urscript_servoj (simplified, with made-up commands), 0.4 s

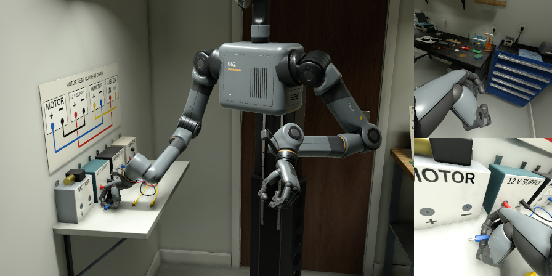R joints -3 23 -21 86 -19 -79 135, 488 -386 918, 38 -1 -92, -18 -98 -6, 2, tips 17 32 106, 25 56 107, 6 44 72, -13 40 65. L joints -21 36 -17 132 -12 -70 119, 474 302 1118, 56 -33 -76, -36 -92 13, 12, tips 17 -27 107, 26 -66 109, 6 -43 75, -13 -40 67. Torso joints 899. Base. Camera 1417 866 1611, -74 -61 -27, -63 78 -1
right: servoj([-0.0487, 0.3931, -0.3683, 1.5004, -0.3386, -1.3705, 2.3573])
right: rq_move(251)
right: set_thumb([0.017, 0.032, 0.106])
right: set_index([0.025, 0.056, 0.107])
right: set_middle([0.006, 0.044, 0.072])
right: set_ring([-0.013, 0.040, 0.065])
left: servoj([-0.3633, 0.6267, -0.2995, 2.2992, -0.2037, -1.2189, 2.0697])
left: rq_move(224)
left: set_thumb([0.017, -0.027, 0.107])
left: set_index([0.026, -0.066, 0.109])
left: set_middle([0.006, -0.043, 0.075])
left: set_ring([-0.013, -0.040, 0.067])
set_torso([0.899])
set_base([0.000, 0.000, 0.0000])

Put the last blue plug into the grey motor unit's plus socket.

right: servoj([-0.0589, 0.3927, -0.3623, 1.5417, -0.3403, -1.4001, 2.3410])
right: rq_move(255)
right: set_thumb([0.020, 0.045, 0.101])
right: set_index([0.024, 0.044, 0.101])
right: set_middle([0.006, 0.044, 0.068])
right: set_ring([-0.013, 0.040, 0.060])
left: servoj([-0.3642, 0.6271, -0.2987, 2.2998, -0.2033, -1.2183, 2.0696])
left: set_ring([-0.013, -0.040, 0.066])
set_base([0.000, 0.000, 0.0005])
